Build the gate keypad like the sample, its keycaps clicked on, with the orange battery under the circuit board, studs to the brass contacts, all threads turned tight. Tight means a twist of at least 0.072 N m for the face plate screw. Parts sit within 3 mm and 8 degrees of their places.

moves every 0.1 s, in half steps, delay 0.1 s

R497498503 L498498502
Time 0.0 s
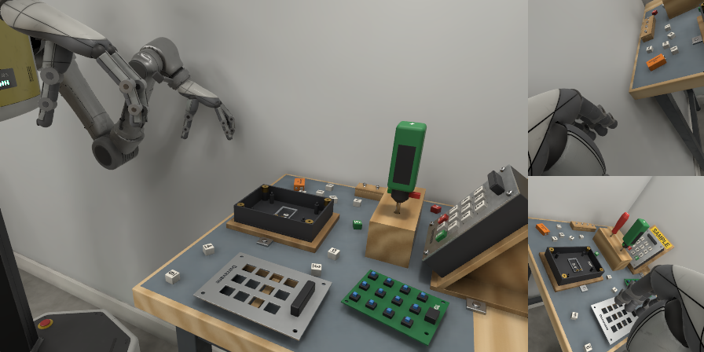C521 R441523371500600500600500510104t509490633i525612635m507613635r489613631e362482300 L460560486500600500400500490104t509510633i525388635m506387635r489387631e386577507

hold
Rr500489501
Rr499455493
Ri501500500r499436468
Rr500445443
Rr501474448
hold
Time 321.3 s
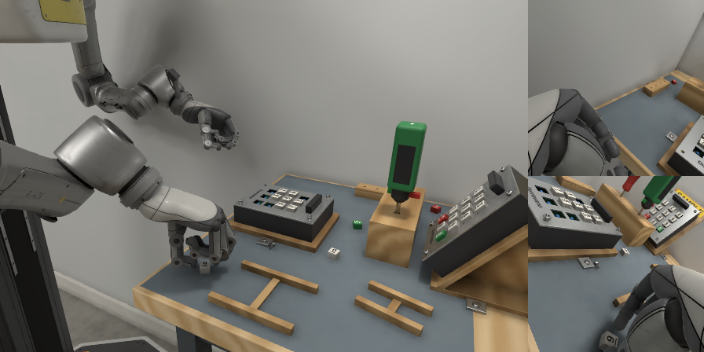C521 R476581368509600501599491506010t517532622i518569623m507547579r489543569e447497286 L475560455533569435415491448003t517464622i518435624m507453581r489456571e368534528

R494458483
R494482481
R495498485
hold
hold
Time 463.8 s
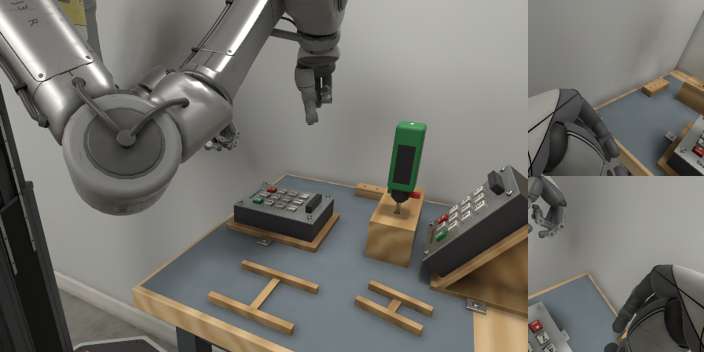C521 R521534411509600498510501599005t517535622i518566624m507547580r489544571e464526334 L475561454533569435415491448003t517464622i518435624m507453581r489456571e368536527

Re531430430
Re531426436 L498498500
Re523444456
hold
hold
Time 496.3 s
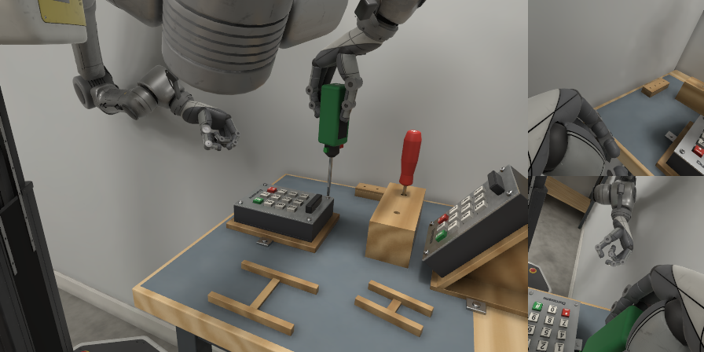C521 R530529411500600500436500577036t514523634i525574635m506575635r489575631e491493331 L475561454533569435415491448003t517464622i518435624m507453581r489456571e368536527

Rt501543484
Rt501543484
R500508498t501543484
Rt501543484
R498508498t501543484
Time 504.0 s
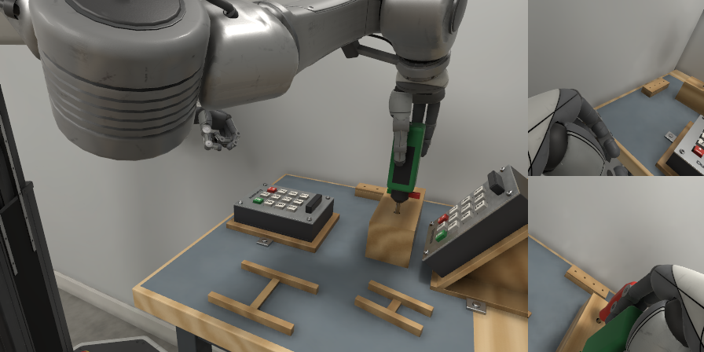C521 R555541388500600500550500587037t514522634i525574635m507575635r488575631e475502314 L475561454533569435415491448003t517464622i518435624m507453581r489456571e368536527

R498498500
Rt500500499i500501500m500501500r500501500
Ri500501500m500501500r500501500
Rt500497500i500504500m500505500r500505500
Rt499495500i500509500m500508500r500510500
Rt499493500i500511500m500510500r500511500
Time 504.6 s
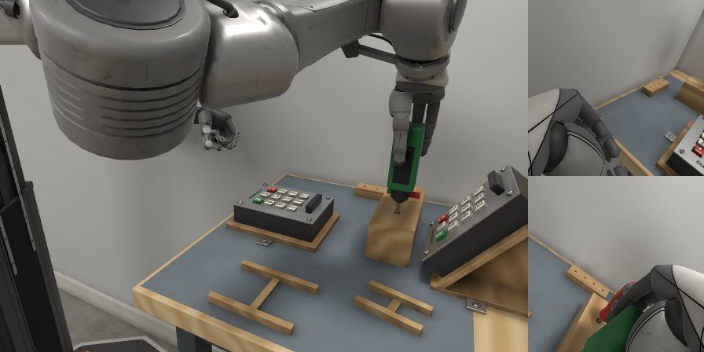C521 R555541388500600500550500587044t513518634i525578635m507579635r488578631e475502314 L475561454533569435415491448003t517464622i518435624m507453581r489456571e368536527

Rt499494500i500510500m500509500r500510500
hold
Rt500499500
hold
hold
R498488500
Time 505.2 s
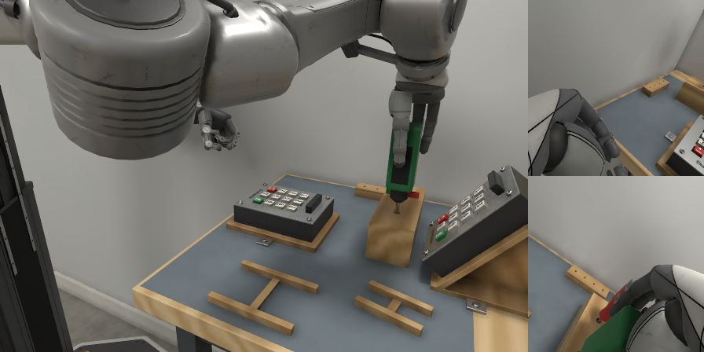C521 R555541388500600500550500587062t512512634i525589635m507590635r488590631e475502314 L475561454533569435415491448003t517464622i518435624m507453581r489456571e368536527

R498464500
R498442500
R496428501
R489424507
R476422520
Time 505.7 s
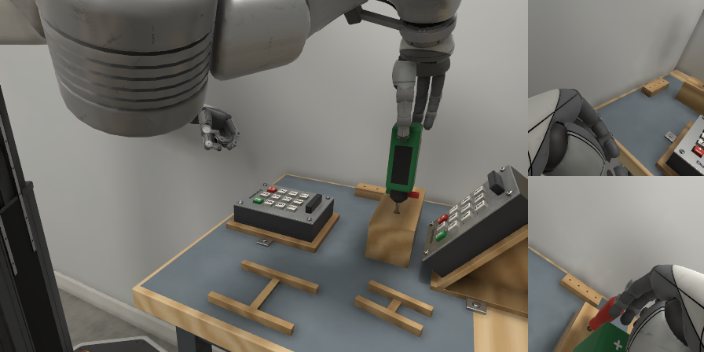C521 R555528388500600500550500587061t512512634i525589635m507590635r488590631e477498312 L475561454533569435415491448003t517464622i518435624m507453581r489456571e368536527

R453430537
R427448557
R411472571
R406492576
R418506565
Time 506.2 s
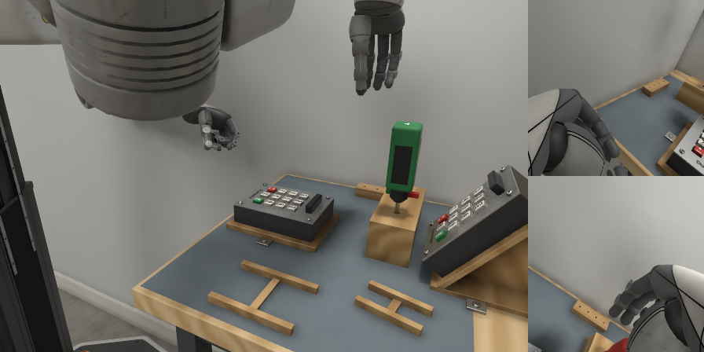C521 R538515402501600500550500586061t512512634i525589635m507590635r488590631e479495312 L475561454533569435415491448003t517464622i518435624m507453581r489456571e368536527

R442518544
R468520523
R486512509
hold
hold
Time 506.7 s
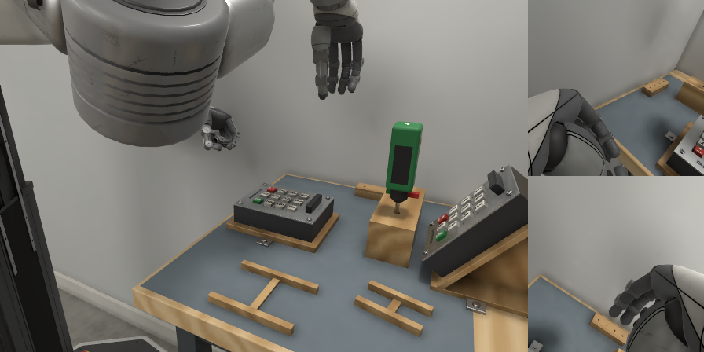C521 R528519410500600500550500587061t512512634i525589635m507590635r488590631e478500316 L475561454532569435415491448003t517464622i518435624m507453581r489456571e368536527

hold
hold
hold
hold
hold
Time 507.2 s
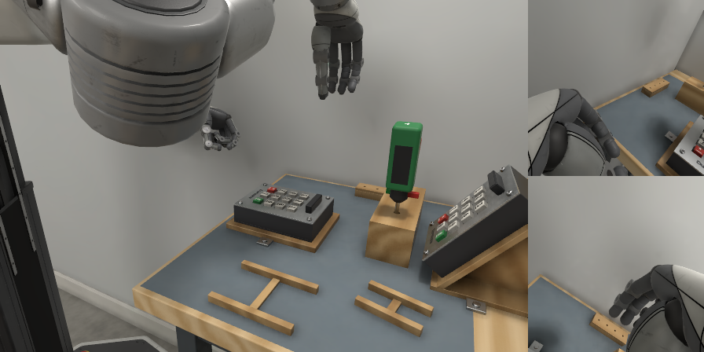C521 R528518410500600500550500587061t512512634i525589635m507590635r488590631e478500316 L475561454533569435415491448003t517464622i518435624m507453581r489456571e368536527

hold
hold
hold
hold
hold
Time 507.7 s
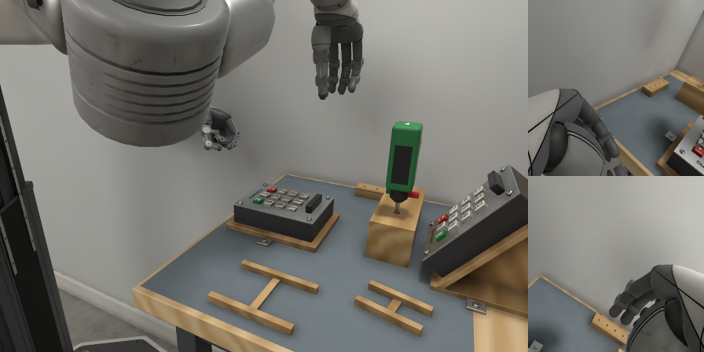C521 R528518410500600500550500587061t512512634i525589635m507590635r488590631e478500316 L475561454533569435415491448003t517464622i518435624m507453581r489456571e368536527

done
